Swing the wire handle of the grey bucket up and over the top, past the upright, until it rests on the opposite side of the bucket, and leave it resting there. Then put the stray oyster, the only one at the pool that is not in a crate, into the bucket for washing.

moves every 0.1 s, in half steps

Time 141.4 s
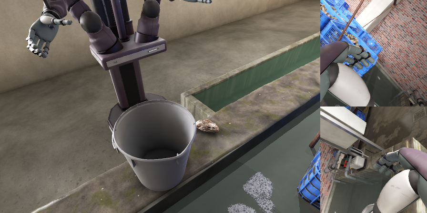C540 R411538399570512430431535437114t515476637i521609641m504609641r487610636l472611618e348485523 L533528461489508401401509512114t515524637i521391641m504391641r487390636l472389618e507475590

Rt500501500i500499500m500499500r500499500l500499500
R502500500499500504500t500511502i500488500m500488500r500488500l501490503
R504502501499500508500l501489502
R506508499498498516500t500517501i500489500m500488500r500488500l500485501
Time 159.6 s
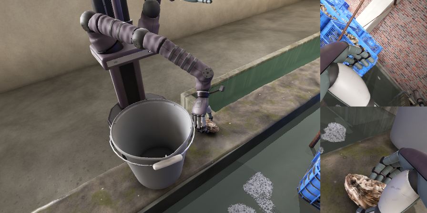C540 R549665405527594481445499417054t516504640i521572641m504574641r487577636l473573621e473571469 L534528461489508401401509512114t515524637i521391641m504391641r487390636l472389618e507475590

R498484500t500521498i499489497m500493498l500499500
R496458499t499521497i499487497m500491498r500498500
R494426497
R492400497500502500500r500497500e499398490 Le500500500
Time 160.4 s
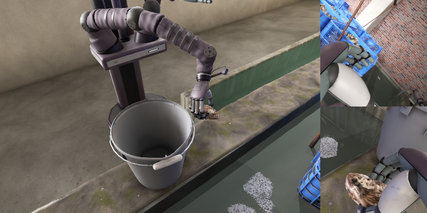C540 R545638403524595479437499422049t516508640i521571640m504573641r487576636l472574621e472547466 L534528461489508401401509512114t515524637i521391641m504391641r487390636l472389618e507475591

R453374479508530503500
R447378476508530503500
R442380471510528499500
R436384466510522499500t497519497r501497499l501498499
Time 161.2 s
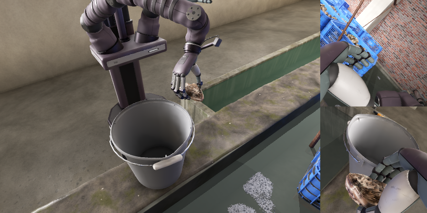C540 R524600391522597486422509437050t516507640i521571641m504573641r488576636l473574620e456521458 L534528461488508401401509512114t515524637i521391641m504391641r487390636l472389618e507475591

R413420429514486490500
R410432424514478490500
R404448421514474488500t496520497m501491497l500499500
R403464419512472488500
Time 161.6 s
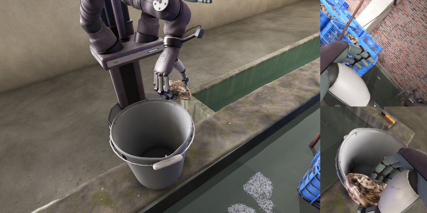C540 R510589378529596497432519430050t516507640i521571641m504573641r488576636l473574620e440512451 L534528461488508401401509512114t515524637i521391641m504391641r487390636l472389618e507475591

R403478419510470489500
R405488419509470491500
R410498424509474491500
R417508431507480493500
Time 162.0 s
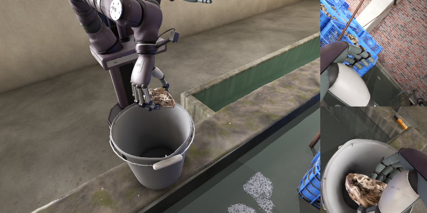C540 R494588365534594508445526421051t515507640i521571641m504574641r488576636l473574620e424511444 L533528461488508401401509512114t515524637i521391641m504391641r487390636l472389618e507475591

R433512444503486494500e457516477
R453510461
R473506478
hold
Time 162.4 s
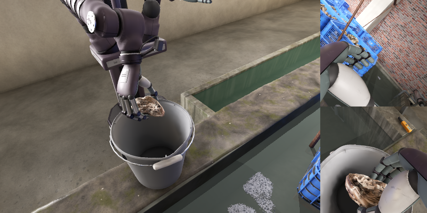C540 R487590359535593510450528418051t515507640i521571641m504574641r488576636l473575620e418513441 L533528461489508401401509512114t515524637i521391641m504391641r487390636l472389618e507475591

hold
hold
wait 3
R501496504
hold
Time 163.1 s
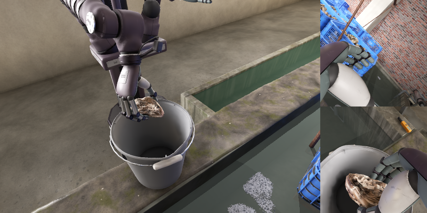C540 R486590358535593510449528418051t515507640i521571641m504574641r488576636l473575620e417513441 L533528461489508401401509512114t515524637i521391641m504391641r487390636l472389618e507475591

hold
hold
hold
R498520502502500500500
R500546502504500501500
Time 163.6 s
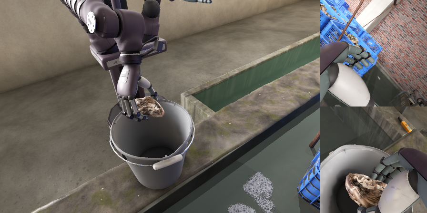C540 R487591359535593510449528418051t515507640i521571641m504574641r488576636l473575620e418513441 L533528461489508401401509512114t515524637i521391641m504391641r487390636l472389618e507475591

R500582502506498503500
R502602500506498503500
R500618502
R500622502504500503500
